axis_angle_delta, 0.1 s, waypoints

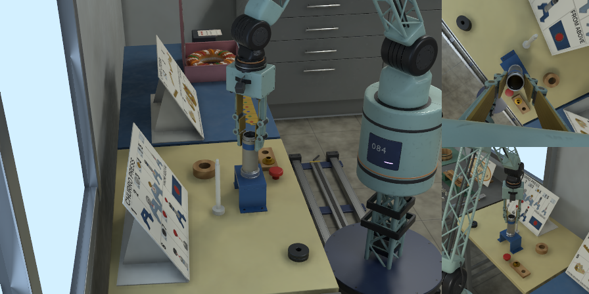R 661 -203 1050, 0 0 -100, 9 -100 0, 48. Base. Camera 2008 785 1993, -67 -55 -50, -63 78 -2

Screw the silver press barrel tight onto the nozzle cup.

position: -0.1 0.0 0.1; rotation: 0.00 0.00 -1.00 13.7; gripper: 5.6
base: 0.0 0.0 0.0
